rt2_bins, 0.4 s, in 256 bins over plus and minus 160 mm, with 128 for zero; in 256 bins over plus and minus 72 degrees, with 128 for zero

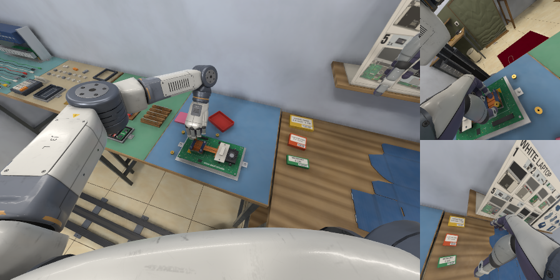R 410 -450 366, 0 0 -100, 62 -79 0, 96, tips 15 -12 123, 21 106 124, 4 106 125, -13 107 122, -28 104 102. L 515 22 85, 1 0 -100, 93 -35 1, 11, tips 14 -29 124, 15 -65 125, 6 -44 74, -10 -41 66, -22 -39 59. Base. Head -5 54. Camera 123 -7 573, 59 -5 -81, -9 -100 0

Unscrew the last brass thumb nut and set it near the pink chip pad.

0 128 128 128 128 128 128 0 128 128 128 128 128 128 128 128 128 128 128 128 128 128 128 128 128 128 128 128 79 226 128 128 128 128 128 128 128 128 128 128 128 128 128 128 128 128 128 128 128 128
